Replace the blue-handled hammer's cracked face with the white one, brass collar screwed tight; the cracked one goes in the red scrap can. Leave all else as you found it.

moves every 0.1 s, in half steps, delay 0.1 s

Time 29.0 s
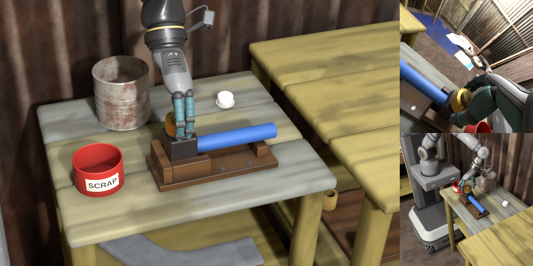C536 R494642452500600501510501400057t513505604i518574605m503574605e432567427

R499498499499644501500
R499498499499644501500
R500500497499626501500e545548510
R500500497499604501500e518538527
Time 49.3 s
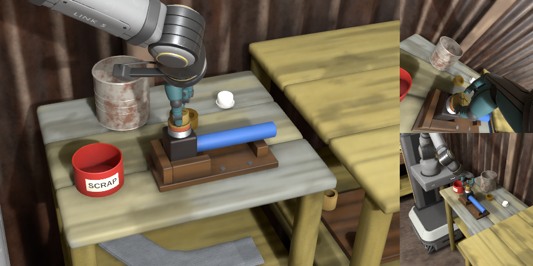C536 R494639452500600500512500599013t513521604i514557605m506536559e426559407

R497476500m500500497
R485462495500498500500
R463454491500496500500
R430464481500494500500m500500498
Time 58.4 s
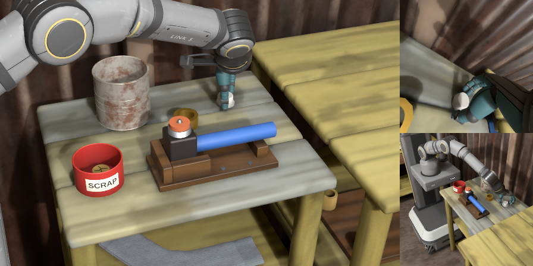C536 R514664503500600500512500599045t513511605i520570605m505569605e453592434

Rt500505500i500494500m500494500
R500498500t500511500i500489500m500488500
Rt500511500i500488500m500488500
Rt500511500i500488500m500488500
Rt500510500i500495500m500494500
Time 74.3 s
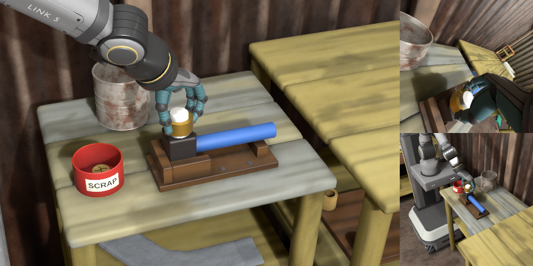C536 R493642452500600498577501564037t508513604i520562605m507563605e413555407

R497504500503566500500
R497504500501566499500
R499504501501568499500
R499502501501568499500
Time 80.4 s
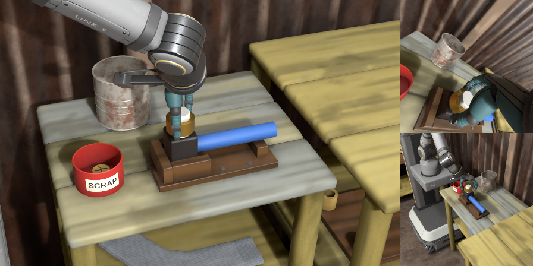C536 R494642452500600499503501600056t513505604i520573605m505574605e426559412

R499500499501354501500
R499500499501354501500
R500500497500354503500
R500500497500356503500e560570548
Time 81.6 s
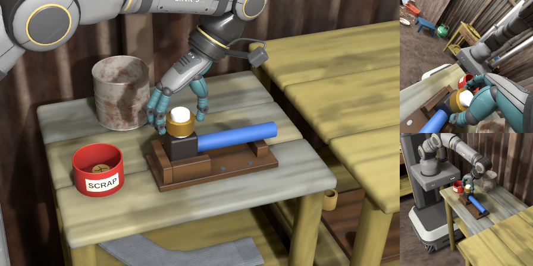C536 R494642452500600500411500455056t513505604i520573605m505574605e451582425

hold
hold
hold
R500500500500494500500t500506500i500495500m500495500e507504493
R500500500500490500500t500512500i500489500m500490500e510506488
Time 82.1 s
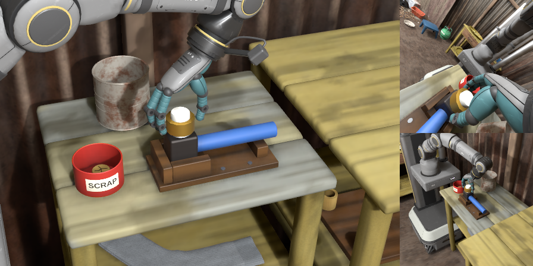C536 R494642452500600500412500453056t513505604i520573605m505574605e452582424

R501498499500490500500t500513500i500487500m500488500
R501498499t500511500i500488500m500488500
Rt500506499i500497499m500497499
Rt502524494i499489497m500490496
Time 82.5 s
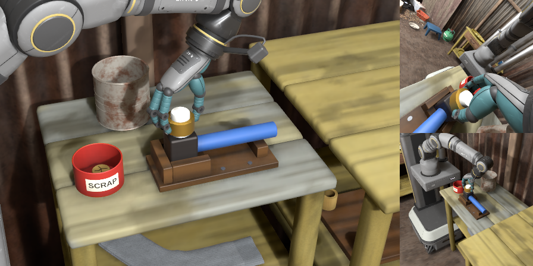C536 R494642452500600500414500449040t513513605i521565606m505565606e453582423

Rt504539486i498481495m499483493
R501498499500504500500t505542482i497477494m499479492
R501498499500518500500t505543481i497475493m499478492
R501498499500540500500
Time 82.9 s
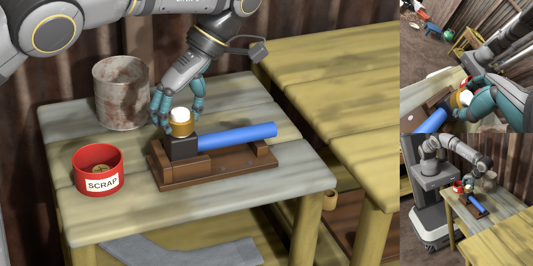C536 R494642452500600500414500450037t513515604i520566605m505565605e453583423

R501498499500576500500m500478492
R501498499500608500500
R500498500501630501500
R500498500501640501500
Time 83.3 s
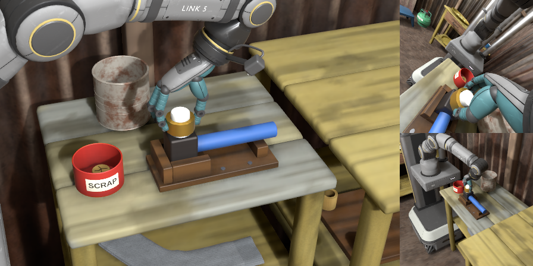C536 R494642452501600500401501488037t512515604i520565605m504564605e454582420

R500498500501646501500
R500498500501646501500
R500498500501646501500
R500498500501646501500
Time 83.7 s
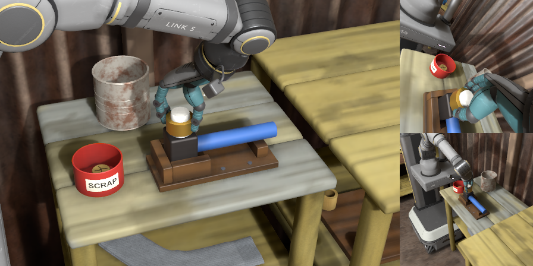C536 R494642452501600500421501562037t513515604i520565605m504564605e449574410

R500498500501646501500
R500498500501646501500
R500498500500646500500
R500500500500646500500
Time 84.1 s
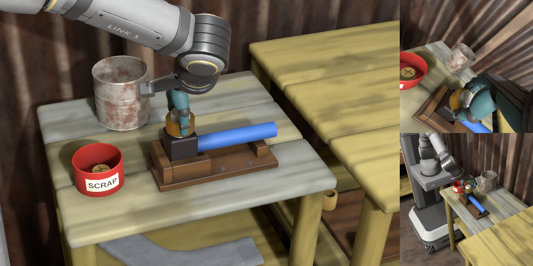C536 R494642452500600500479500598037t513514604i520564605m504563605e435563405

R500500500500638500500
R500500500500628500500
R500500500501612499500
R500500500500594497500
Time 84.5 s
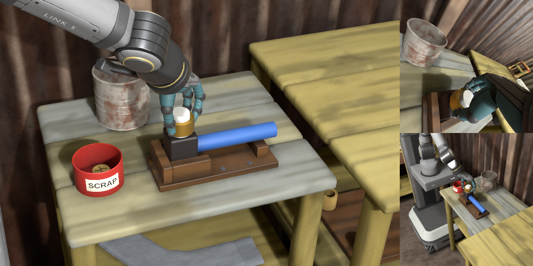C536 R494643452499600499560502580037t512514604i520564605m504563605e419556406

R500498500500578497500
R500498503501568499500
R500500503501564499500
R501500504501568499500
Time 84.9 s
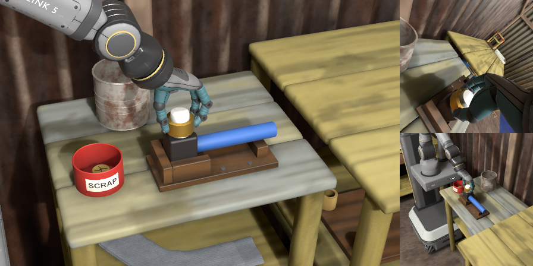C536 R494643452499600499589502547037t512514604i520564605m504563605e413555407

R503498503500574497500
R503498503500580497500
R504498502499590496500
R504498502497610497500
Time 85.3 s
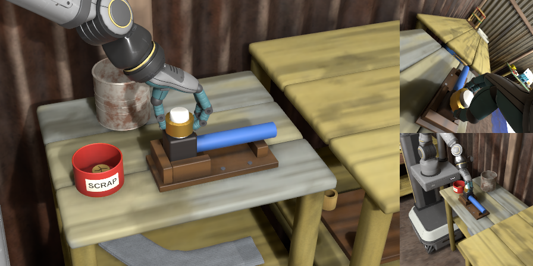C536 R493643452498600500600502508037t511515604i520564605m504564605e412555408

R504498502497628497500
R504498502497640497500
R504498502497644497500
R501498501499646499500
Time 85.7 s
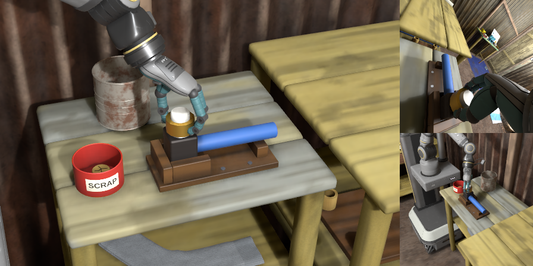C536 R494643452499600501583501444037t511514604i520564605m504564605e419558415

R501498501499646499500
R501498501497646500500
R501498501497646500500t508544480
R501498501499646501500
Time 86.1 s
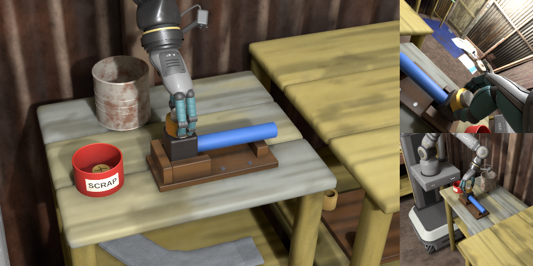C536 R494643452501600501518501402037t510515604i520564605m504564605e431566426

R501498501499646501500
R501498501500646503500
R500500500500636503500e554558510
R500500500498616504500e526548527
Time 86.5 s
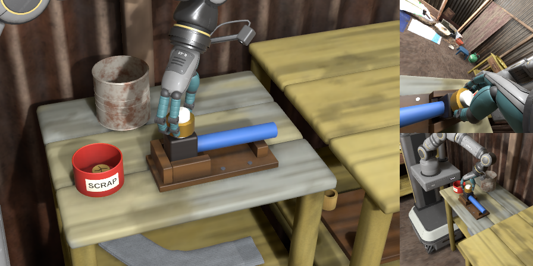C536 R494643452501600500451501413037t510515604i520564605m504564605e442577432

R501498501500584503500t509544480e503536541
R501498501500550500500
hold
hold
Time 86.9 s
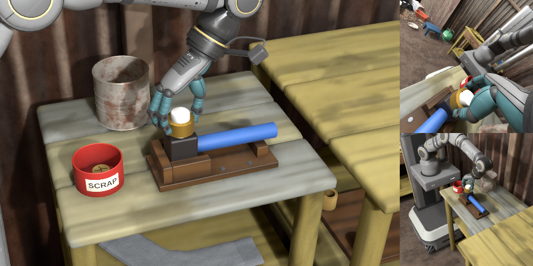C536 R494643452500600500413500451037t512515604i520565605m504564605e445582436

hold
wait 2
Rt504527492i498486497m501488496
Rt500503500i500499500m500499500
Rt500499500i500501500m500501500
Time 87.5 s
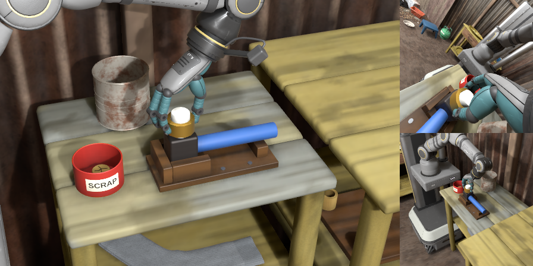C536 R494643452501600500411501454037t513515604i520565605m504564605e445583437

Rt500498500i500501500m499501500
Ri500501500m500501500
Rt500498500i500502500m500502500
Rt500492499i500507500m500507500
Rt500491500i500511500m501511500
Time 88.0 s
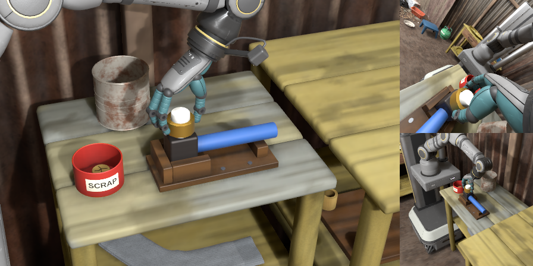C536 R494643452501600500412500453043t512512605i520568605m504567605e445583437

Rt500494500i500507500m501507500
Rt500498500i500501500m501501500
Ri500497500m501497500
Rt500501500i500496500
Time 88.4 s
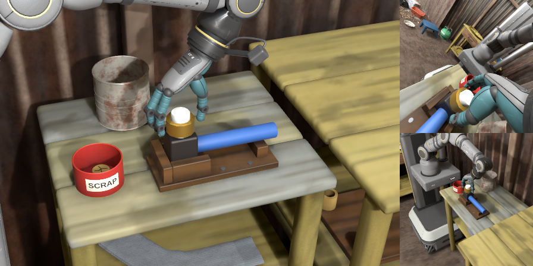C536 R494643452501600500412500453059t512504604i520577605m505576606e445583437

hold
Ri500499500
R500498500500494500500
R500498500500482500500
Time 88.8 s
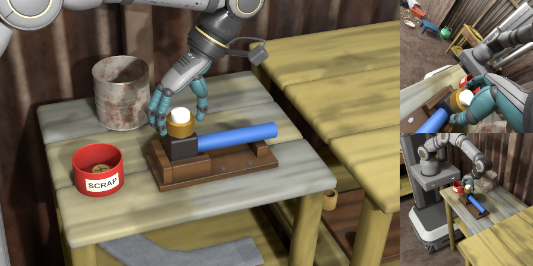C536 R494643452501600500412500453056t512505604i520573605m506573606e445583437

R500498500500456500500
R501500499500420500500
R501500499500388500500
R500498500499366501500
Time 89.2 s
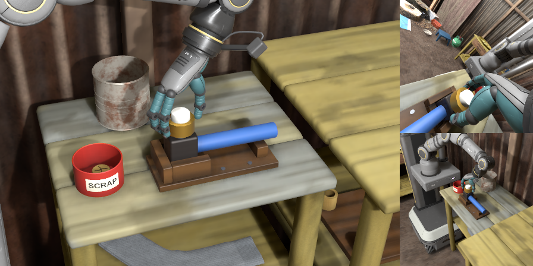C536 R494643452501600500427501431056t512505604i520573605m506573606e443582438

R500498500499358501500
R500498500499354501500
R500498500499354501500
R499498499500354500500
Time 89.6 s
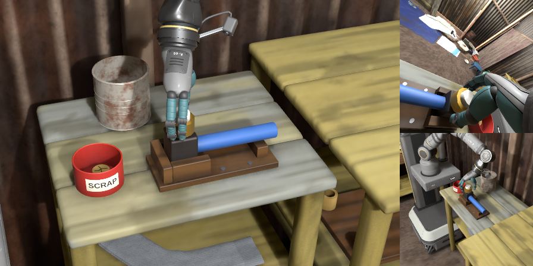C536 R494643452500600500495500400056t512505604i520573605m506573606e432573438

R500498500500354500500
R500498500500354500500
R499500501500354500500
R497500500500354500500
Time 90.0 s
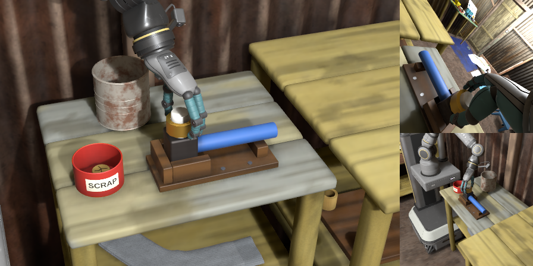C536 R494643452500600500568500427056t512505604i520573605m506573606e421562427

R497500500500360500500
R497500500501372499500
R497500500501386499500
R500498500501400499500
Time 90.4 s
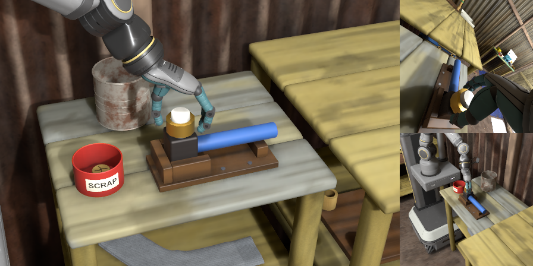C536 R494643452499600500600501493056t512505604i520573605m506573606e413556413

R501498499501416499500
R504498499500428497500
R504498499500434497500
R504498499500436497500
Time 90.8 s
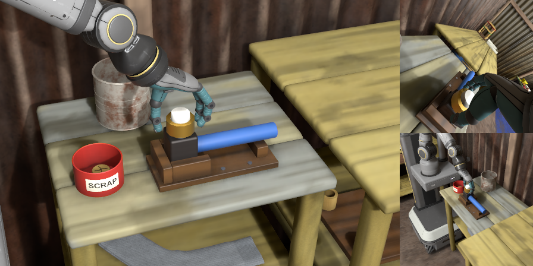C536 R493643452499600500593501538056t512505604i520573605m506573606e412555408

R504498499501430499500
R504496502501420499500
R503496503503412497500
R504496504503398497500
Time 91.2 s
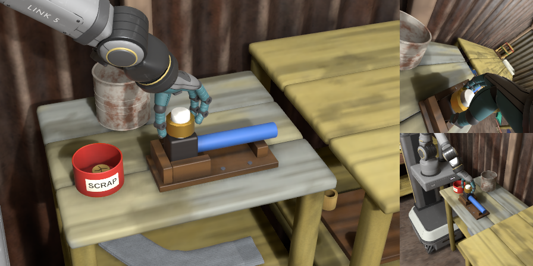C536 R493643451499600499572502570056t512505604i520573605m506573606e414555408

R503496503504382499500
R503498503503366500500
R501498501503358500500
R501500499503354500500e601554533
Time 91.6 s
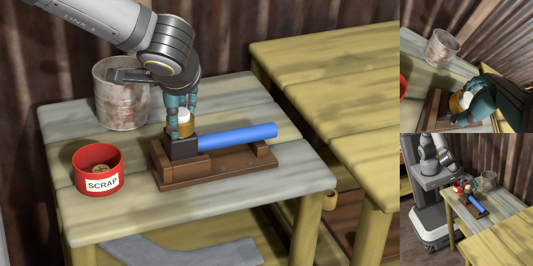C536 R494643452500600499516501599056t512505604i520573605m506573606e424558411

R500500497501354501500
R499500496501354501500
R499500496501354501500
R500500497501356501500
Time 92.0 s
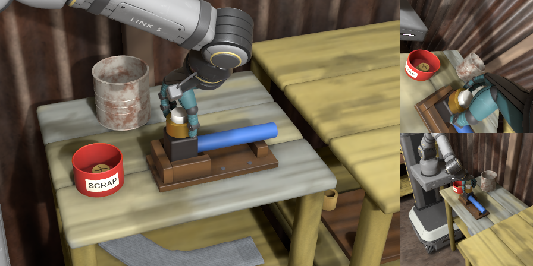C536 R494643452501600500440501580056t512505604i520573605m506573606e439567416

R499500499499356501500
R500500500499356501500
R500498500499356501500
R501498499499370501500
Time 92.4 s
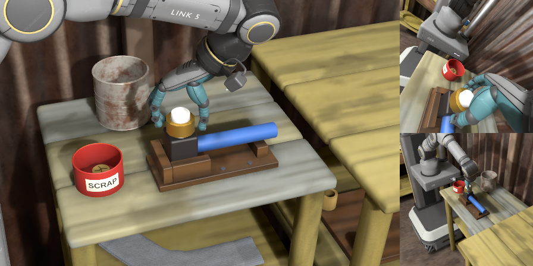C536 R494643452501600500401501514056t512505604i520573605m506573606e449578422

R500498500500390503500e510520513
R500498500499424501500e512512492
R501498499500456500500
hold
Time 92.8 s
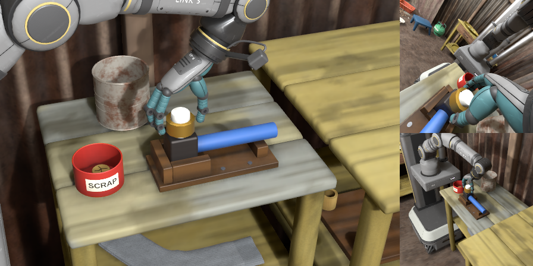C536 R494643452499600500409499458056t512505604i520573605m506573606e451582426

hold
hold
hold
Rt500501500m500499500
R499498499500494500500t500506500i500494500m500494500e506502492
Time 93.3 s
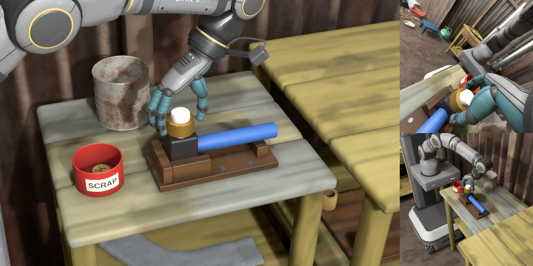C536 R494643452500600500412500453056t512505604i520573605m506573606e452582424

R500498497500490500500t500512500i500488500m500488500e509502486
R500498497500490500500t500512500i500488500m500488500
Rt500511500i500491500m500490500
Rt501506499i499496499m500495498
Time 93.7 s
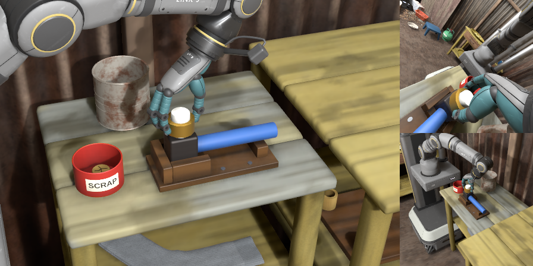C536 R494643452500600500414500449040t512513605i520566606m506565606e453583423

Rt502524494i498488497m499488495
Rt504539485i498480494m499480491
R503498500500502500500t505542482i498477494m499478491
R501498499500518500500t505543481i498475493m499476491
R501498499500540500500
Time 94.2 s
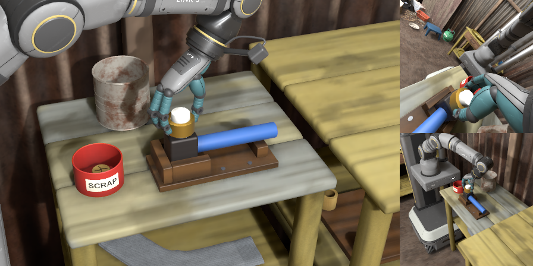C536 R494643452500600500414500449037t512515604i521565605m505564605e453583423

R501498499500576500500
R501500499500606500500
R501500499500628500500
R501498499501638501500
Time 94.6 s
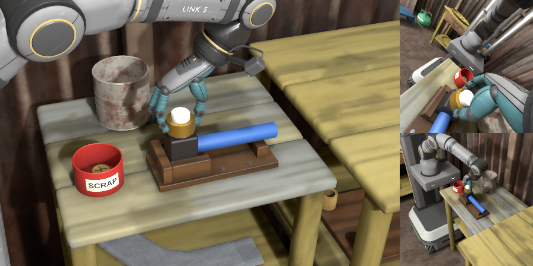C536 R494643452501600500401500488037t511515604i521565605m504564605e454582420

R500498500501644501500
R500498500501646501500
R500498500501646501500
R500498500500644500500
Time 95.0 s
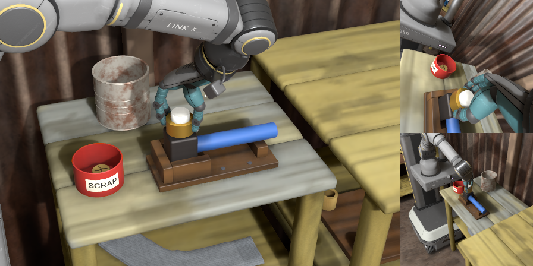C536 R494643452500600500420500561037t511514604i521564605m504563605e449574410

R501498499500644500500
R501498499500644500500t507544480i496476493m501478491
R501498499501644499500
R501498499501642499500
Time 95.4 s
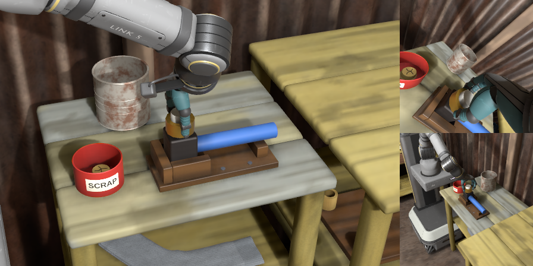C536 R494643452500600499487501599037t511514605i520563605m505563605e435563405

R500500497500638500500
R500500497500632500500
R500500497500614500500
R499500499501594499500
